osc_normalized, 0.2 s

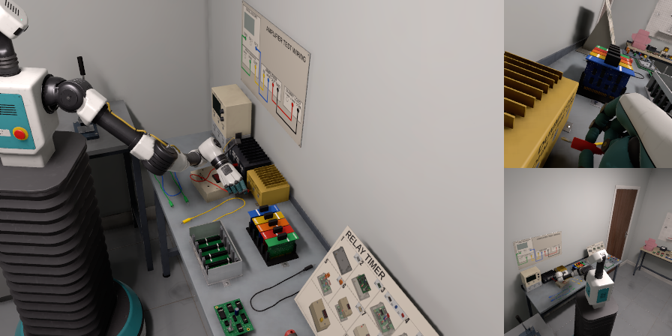R 118 -732 26, -11 -46 -88, -88 -37 30, 1, tips 18 35 106, 19 57 108, 7 45 66, -10 42 58, -21 41 53. Base. Camera -1359 -787 1207, 81 2 -58, 4 -100 3

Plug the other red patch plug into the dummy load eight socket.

[0.017, -0.031, 0.002, -0.005, -0.005, -0.013, 1.00, 0.000, 0.000, 0.000, 0.000, 0.000, 0.000, 0.000, 0.000, 0.000, 0.000, 0.000, 0.000, 0.000, 0.000, 0.000, 0.000, 0.000, 0.000]
